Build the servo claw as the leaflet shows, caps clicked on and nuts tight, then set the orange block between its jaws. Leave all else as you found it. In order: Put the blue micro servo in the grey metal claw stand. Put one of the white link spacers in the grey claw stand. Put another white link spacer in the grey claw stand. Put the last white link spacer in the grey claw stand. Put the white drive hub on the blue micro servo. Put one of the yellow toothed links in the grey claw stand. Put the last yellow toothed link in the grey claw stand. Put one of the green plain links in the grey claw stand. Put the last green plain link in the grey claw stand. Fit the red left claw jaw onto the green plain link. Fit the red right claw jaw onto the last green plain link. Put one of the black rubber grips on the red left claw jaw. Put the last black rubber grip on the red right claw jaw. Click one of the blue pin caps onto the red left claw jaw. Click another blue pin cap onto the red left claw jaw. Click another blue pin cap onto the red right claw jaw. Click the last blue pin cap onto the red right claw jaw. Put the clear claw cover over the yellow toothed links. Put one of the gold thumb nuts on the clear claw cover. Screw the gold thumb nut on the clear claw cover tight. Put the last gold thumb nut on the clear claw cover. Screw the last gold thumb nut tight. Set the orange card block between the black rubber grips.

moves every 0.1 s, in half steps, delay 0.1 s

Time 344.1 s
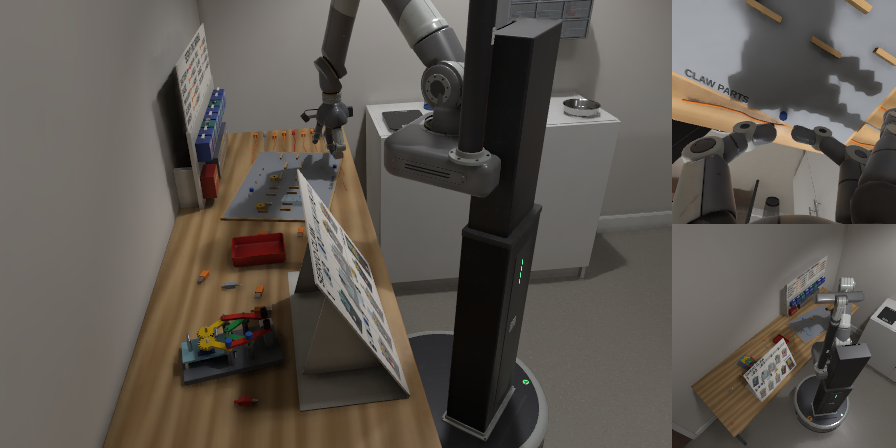C529 R491669666501600497471503596017t500479658i530625657m500519660r470625657e518517623

R499526499
R499532501
R499532501
R500526500
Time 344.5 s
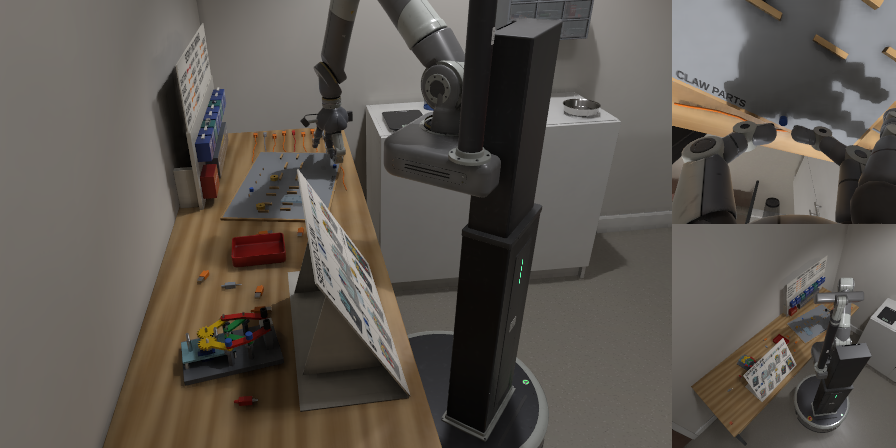C529 R491674666501600497471503596017t500479658i530625657m500519660r470625657e516519625

R500516500
R500508500
hold
hold
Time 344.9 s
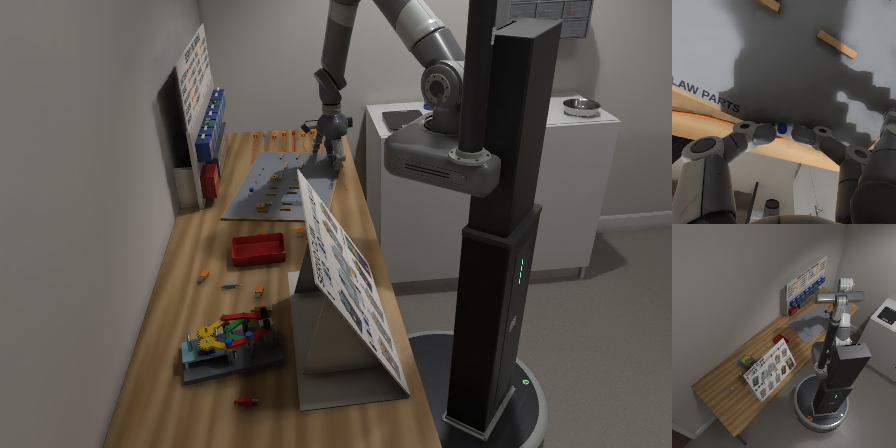C529 R491678666501600497471503596017t500479658i530625657m500519660r470625657e515522627

Rt500504500m500496500
Rt500505500m500495500
Rm500495500
Rt500504500m500495500
Rt500503500m500495500
